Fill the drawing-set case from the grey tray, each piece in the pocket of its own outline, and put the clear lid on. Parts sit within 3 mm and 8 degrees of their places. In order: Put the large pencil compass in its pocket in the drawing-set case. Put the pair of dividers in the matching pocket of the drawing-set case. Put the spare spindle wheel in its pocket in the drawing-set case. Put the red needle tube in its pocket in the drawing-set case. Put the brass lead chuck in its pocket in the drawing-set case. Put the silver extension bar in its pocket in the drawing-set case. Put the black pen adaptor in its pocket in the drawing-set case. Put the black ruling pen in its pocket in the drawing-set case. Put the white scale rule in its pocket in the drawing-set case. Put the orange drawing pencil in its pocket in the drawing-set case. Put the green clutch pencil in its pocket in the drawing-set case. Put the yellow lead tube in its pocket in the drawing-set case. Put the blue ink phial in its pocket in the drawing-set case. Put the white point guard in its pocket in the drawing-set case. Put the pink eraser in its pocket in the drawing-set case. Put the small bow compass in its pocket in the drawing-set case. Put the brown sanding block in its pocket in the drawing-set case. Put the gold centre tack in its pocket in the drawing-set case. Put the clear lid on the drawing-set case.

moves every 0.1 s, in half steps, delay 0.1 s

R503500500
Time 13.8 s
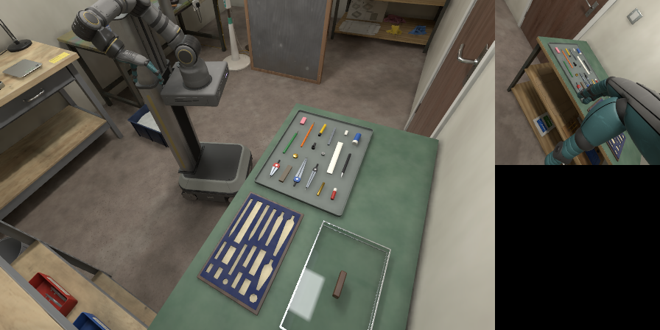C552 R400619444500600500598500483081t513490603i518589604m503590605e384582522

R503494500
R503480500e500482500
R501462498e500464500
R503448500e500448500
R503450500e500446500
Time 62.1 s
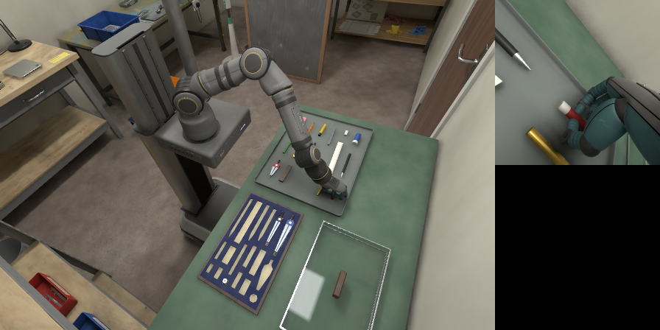C552 R553700363500600500589500454002t515528590i516547592m505537558e496602422

Rm500500497
R500498500
R500492500498500499500
R499482497
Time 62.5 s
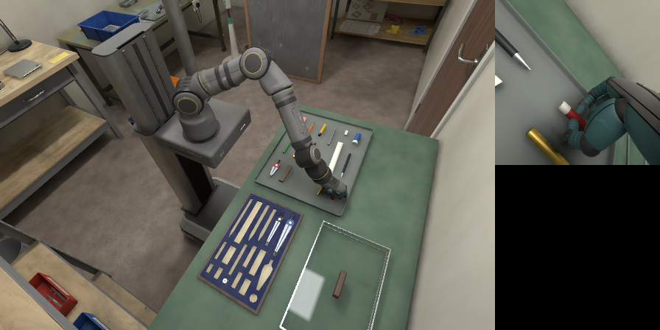C552 R553700363500600500589500454002t515528590i515547592m505537555e496602422

R489470490e494484506
R479460475
R458454451
R436456428499502502500
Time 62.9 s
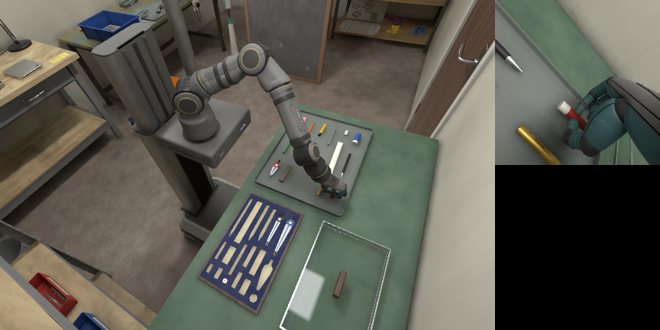C552 R551695361500600499589499454002t515528590i515547592m505537555e495599423

R420466410
R410480402
R406492400500502500500e489504443
R404498402500504500500
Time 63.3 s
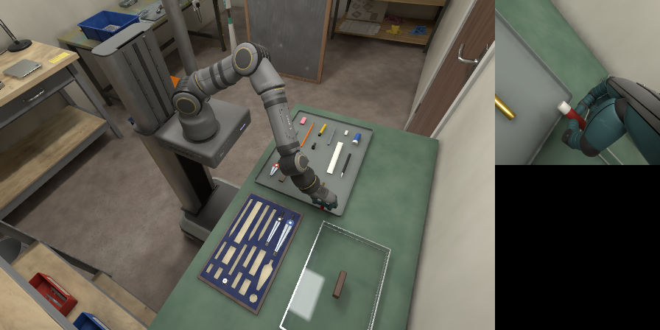C552 R538689346500600499588500453001t515528590i515547592m505537555e492595416

R400500405
R400500407500504500500
R397498408
R396500412500504500500
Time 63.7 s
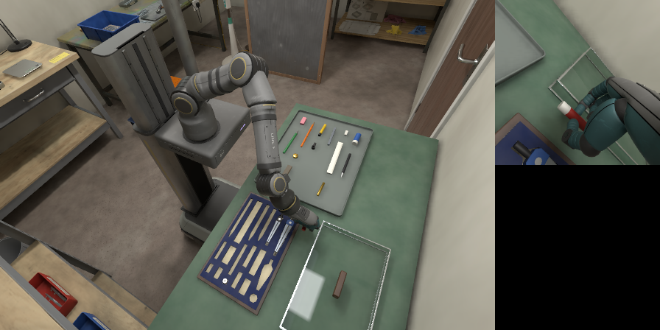C552 R521689330500600499587500451001t515528590i515547592m505537555e489597405

R392500417e474522436
R390500420
R387500423500502500500
R385498425500504500500
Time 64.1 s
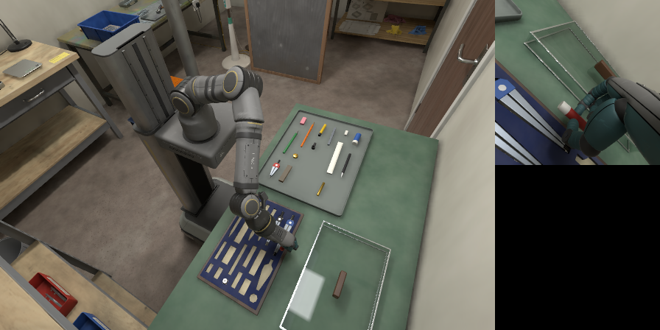C552 R503689316500600499586500450001t515528590i515547592m505537555e485600394

R383500428
R383500430500504500500
R386510433
R392520440
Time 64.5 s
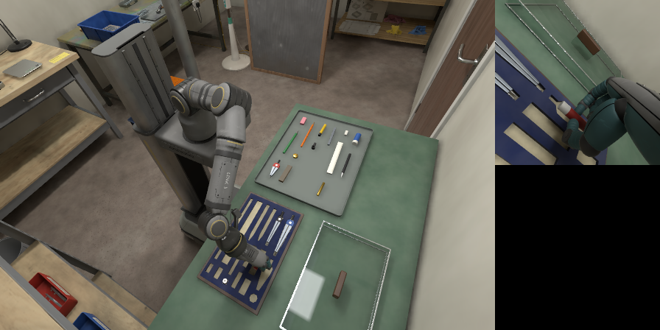C552 R483689304500600499585500448001t515528590i515547592m505537555e477604383

R414532454500502500500
R441536468
R472526484
hold
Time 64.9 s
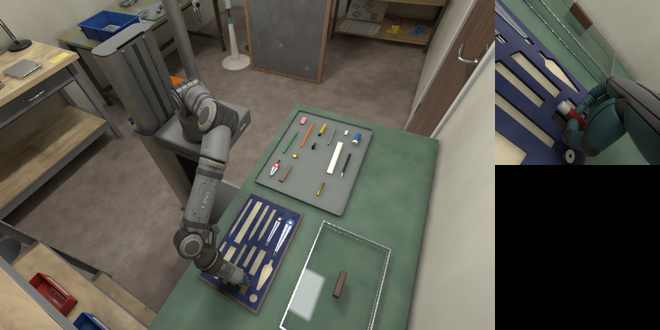C552 R469695296500600500585500447001t515528590i515547592m505537555e468611373

R498502499
hold
hold
hold
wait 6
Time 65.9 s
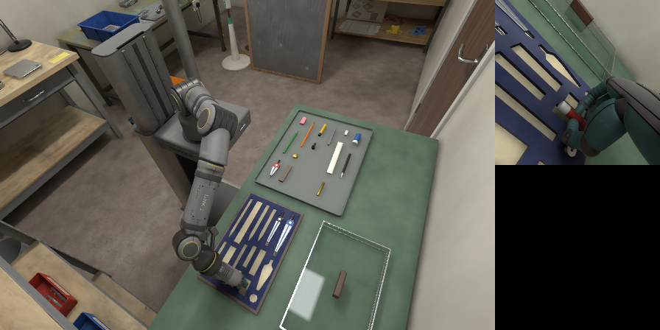C552 R469696296500600500585500447001t515528590i515547592m505537555e467612372

hold
R502502501
R502504501
R500506500
R500506500
hold
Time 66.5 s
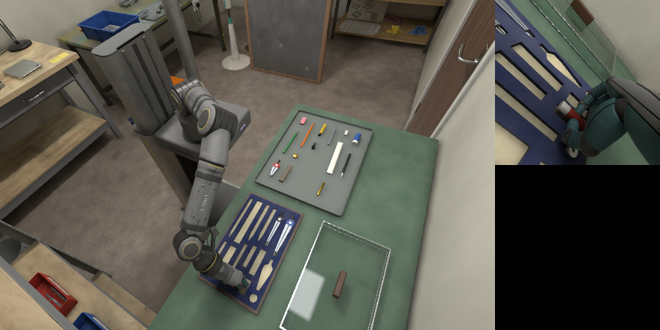C552 R469696296500600500585500447001t515528590i515547592m505537555e467612372

Rt500503499i500497499
R500502500t500501500i500499500
Rt500499500i500501500
Rt500499500
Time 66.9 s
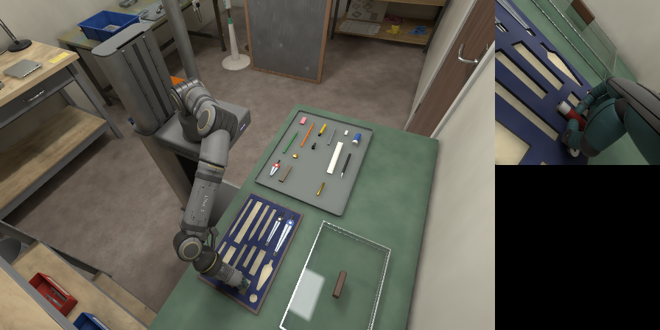C552 R469697296500600500585500447002t515527591i515548592m505537555e467613372

Rt500498499i500502499
Rt500497500i500502500
Rt500495500i499504500
Rt500498500i499505500m500500503
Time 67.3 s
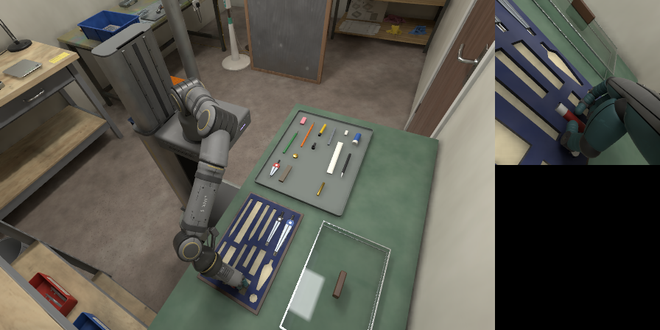C552 R469697296500600500585500447006t515525590i515550592m505537555e467613372

Rm500500505
Rt500501500m500500505
Rm500500504
Rm500500503
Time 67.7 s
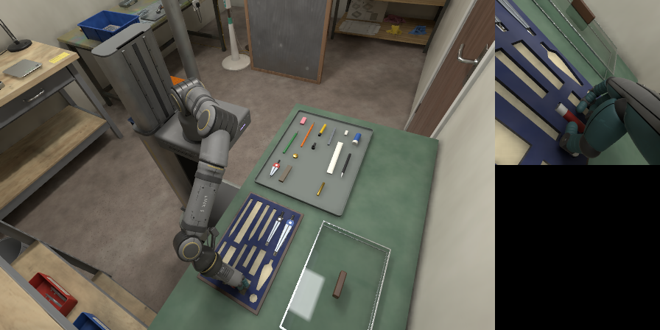C552 R469697296500600500585500447009t514524590i514555592m505536560e467613372

hold
hold
R500488500
R501478503
R509466510
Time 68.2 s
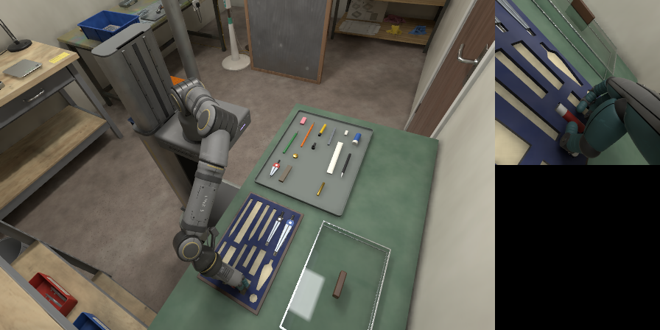C552 R468696296500600500585500447009t514524590i514555592m505536562e467613372

R522462521
R544464543e541462540
R566474564
R584486581
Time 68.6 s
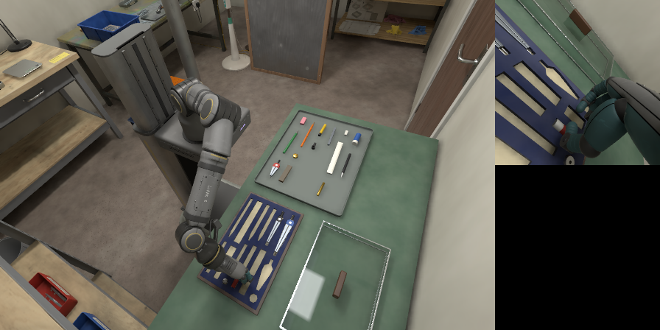C552 R473690300500600499585500447009t514524590i514555592m505536562e470607376

R591494590
R592498593502500501500
R594500593
R594500593
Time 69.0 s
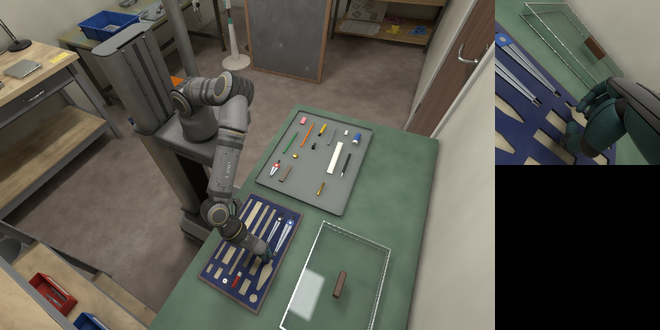C552 R488689315500600499585500447009t514524590i514555592m505536562e479599388

R594500593e532468577
R594500593e527472578
R594500593e524474576
R594500593e516476574
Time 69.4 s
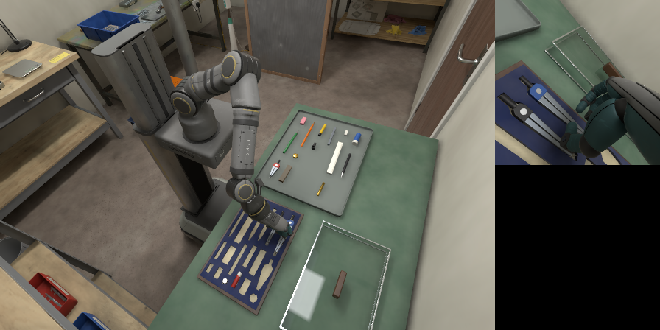C552 R504689331500600499585500447009t514524590i514555592m505536562e485593401

R594498593e511478570
R593498591e508482567
R592500593e505484563
R592500593e504488561
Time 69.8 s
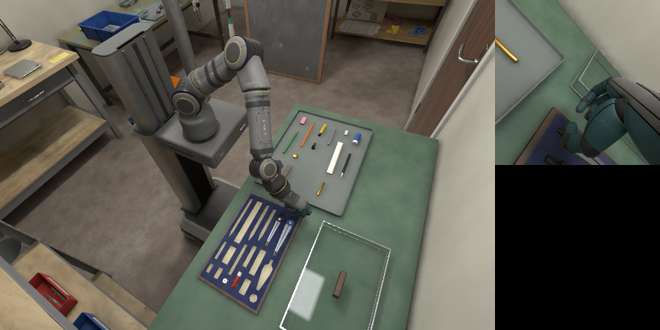C552 R520689347500600500585500447009t514524590i514555592m505536562e487589413

R592502593e503494556
R592510588e510504550
R585522582
R566534564
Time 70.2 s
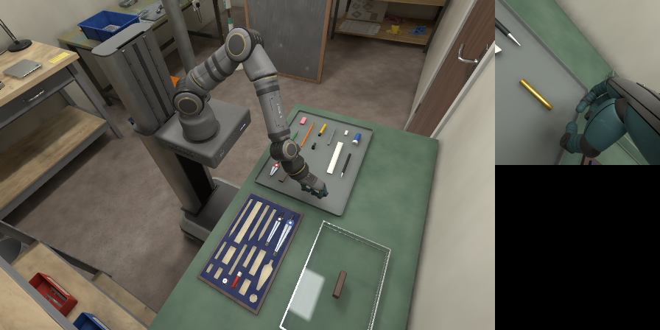C552 R536690363500600500585500447009t514524590i514555592m505536562e488588423

R543536545
R522526523
hold
hold
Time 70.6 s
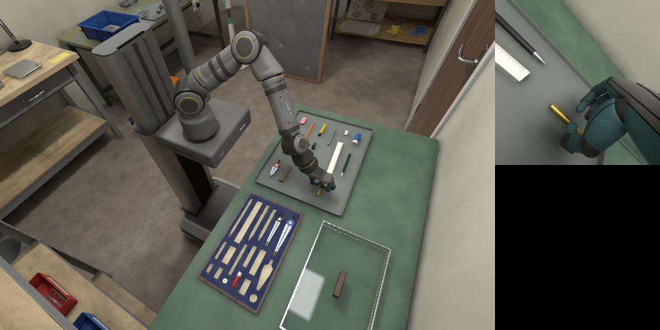C552 R543695370500600500585500447009t514524590i514555592m505536562e491592428

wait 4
R499500497
hold
hold
R499506497
R498512495
R498516495
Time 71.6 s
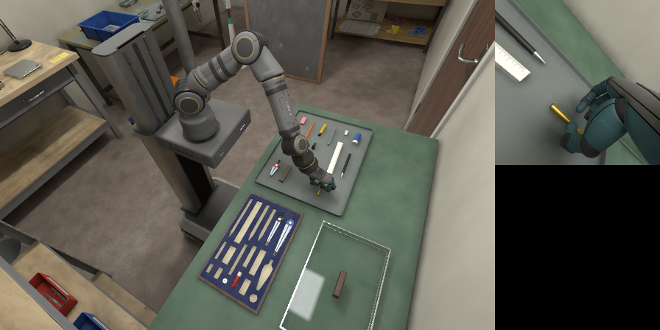C552 R543696370500600500585500447009t514524590i514555592m505536562e491593428

R499516496
R501514498
R500512500
R500506500501500498500
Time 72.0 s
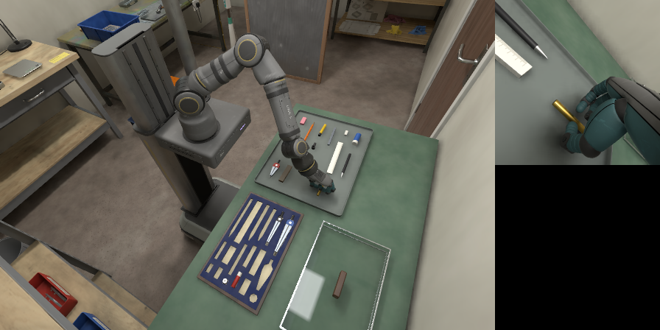C552 R543699370500600500585500447009t514524590i514555592m505536562e493595428

hold
hold
Rt500502500i500497500
Rt500505500i500495500
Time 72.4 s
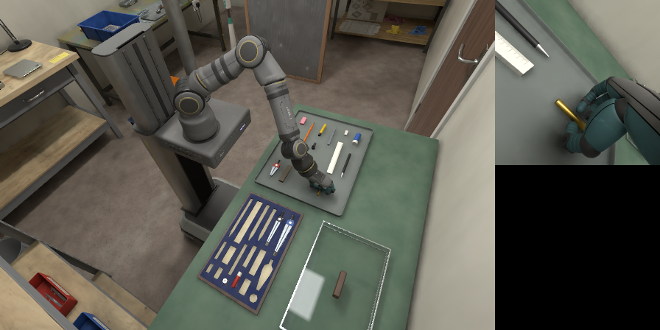C552 R543700370500600500585500447009t514524590i514555592m505536562e493596428

Ri501495500
Ri501495500
Ri501495500
Rt500501500i500495500
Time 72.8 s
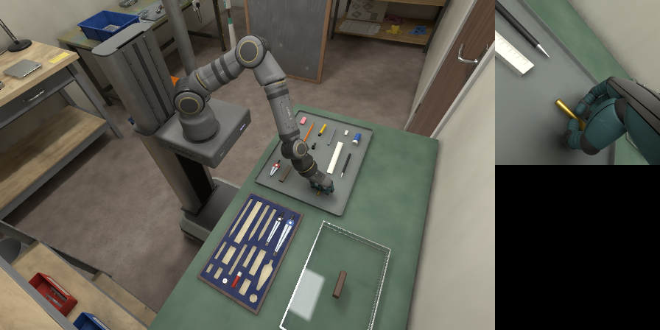C552 R543700370500600500585500447002t514528590i515550592m505536562e493596428

Rt500502500i500495499
Rt500500499i500499499
Rt501502498i501497498m500500498
Rm500500497
